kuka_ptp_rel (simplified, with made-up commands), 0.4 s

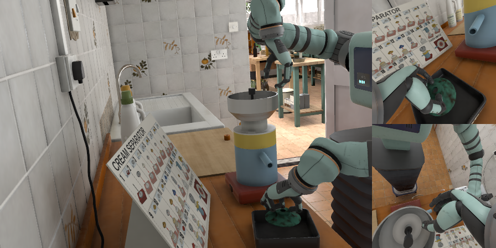R joints 105 23 -63 78 151 -123 2, 393 45 351, 25 -44 -86, -46 73 -51, 34, tips 13 16 105, 21 63 105, 5 62 105. L joints 28 63 -35 98 101 -58 21, 460 264 64, -18 -33 -93, -91 42 3, 18, tips 14 -18 91, 14 -59 92, 5 -38 53. Torso joints 376. Base. Camera 747 1065 502, -9 -97 -23, -99 12 -10

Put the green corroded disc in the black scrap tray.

R: PTP_REL {A1 4.60, A2 3.45, A3 1.32, A4 13.03, A5 5.12, A6 3.64, A7 10.10}
R: GRIP(33.7)
L: PTP_REL {A1 -0.04, A2 -0.12, A3 -0.03, A4 -0.19, A5 0.00, A6 0.03, A7 -0.18}
L: GRIP(2.6)
SET_torso({t1 0.8})
